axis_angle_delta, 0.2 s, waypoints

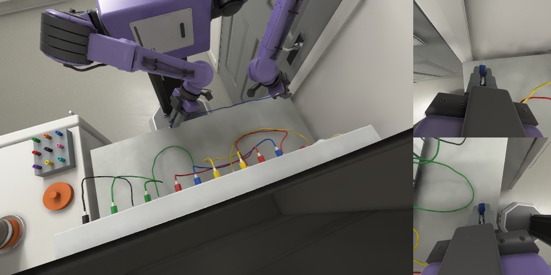R 367 -63 87, 22 -56 -80, -95 -29 -7, 14. L 393 387 81, 16 64 -75, 96 -28 -3, 14. Base. Camera 717 -67 776, -34 13 -93, 34 94 0

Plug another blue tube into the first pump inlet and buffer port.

right position: 1.7 9.8 4.1; rotation: 0.21 -0.21 0.96 20.2; gripper: 0.9
left position: 3.9 -0.1 3.4; rotation: 0.12 0.10 -0.99 19.5; gripper: 0.9
base: 0.0 0.0 0.0
